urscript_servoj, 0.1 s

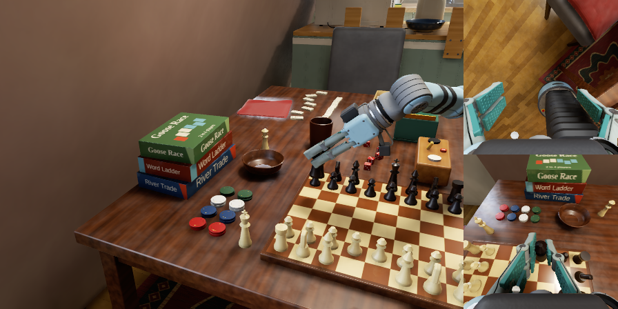R joints 4 37 106 3 -74 50, 450 -476 135, 57 -48 -66, -64 -77 0, 16. L joints 63 0 40 0 -103 0, 552 212 156, 0 0 -100, 0 -100 0, 120. Torso joints 353. Camera 875 189 510, -28 -86 -43, -94 33 -3
servoj([0.0660, 0.6526, 1.8549, 0.0482, -1.2961, 0.8700]) # right
rq_move(220) # right
servoj([1.0928, 0.0007, 0.7016, 0.0019, -1.7971, 0.0006]) # left
rq_move(0) # left
set_torso([0.353])

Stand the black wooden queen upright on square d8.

servoj([-0.0691, 0.7373, 2.0490, 0.0316, -1.4506, 1.0527]) # right
rq_move(235) # right
servoj([1.0910, 0.0001, 0.7055, 0.0003, -1.7968, 0.0008]) # left
